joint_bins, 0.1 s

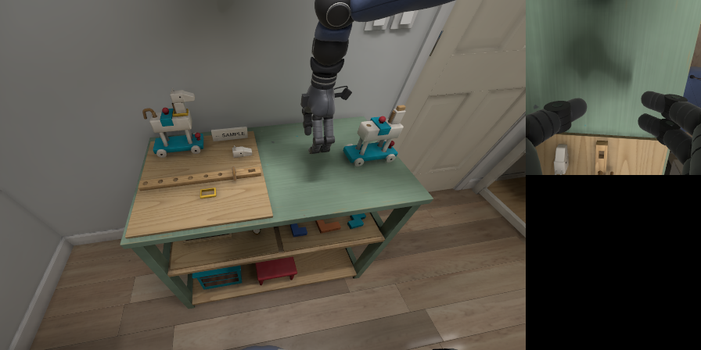R joints 125 34 -122 115 -68 20 -21, 692 -168 151, 1 -1 -100, -99 -15 -1, 63, tips 0 -43 170, 15 42 171, -15 42 171. Torso joints 534. Camera 136 -7 590, 68 -1 -73, -2 -100 0

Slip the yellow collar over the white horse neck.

125 122 131 130 130 126 137 106 128 128 128 128 128 128 128 128 128 128
